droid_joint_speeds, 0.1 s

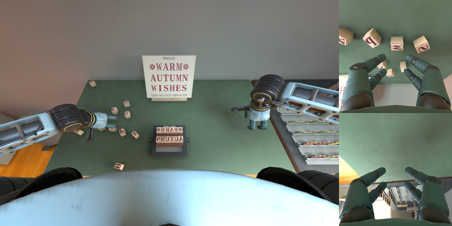R joints 111 81 -126 131 -110 95 -122, 341 -381 119, -4 -39 -92, 99 -12 1, 39, tips 18 -27 131, 19 27 131, -19 28 131, -19 -27 131. L joints 88 95 -116 142 49 -57 -38, 363 299 75, 39 -5 -92, 11 99 -1, 39, tips 18 27 131, 19 -27 131, -19 -28 131, -19 27 131. Torso joints 702. Base. Head 0 60. Camera 118 0 585, 50 0 -87, 0 -100 0

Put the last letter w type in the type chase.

[0.00, 0.00, 0.00, 0.01, 0.00, 0.00, 0.00, 0.65, 0.000, 0.000, 0.000, 0.000, 0.000, 0.000, 0.000, 0.000, 0.000, 0.000, 0.000, 0.000, -0.01, 0.02, 0.00, 0.01, -0.01, 0.01, -0.01, 0.65, 0.000, 0.000, 0.000, 0.000, 0.000, 0.000, 0.000, 0.000, 0.000, 0.000, 0.000, 0.000, 0.000, 0.000, 0.000, 0.00, 0.00, 0.00]
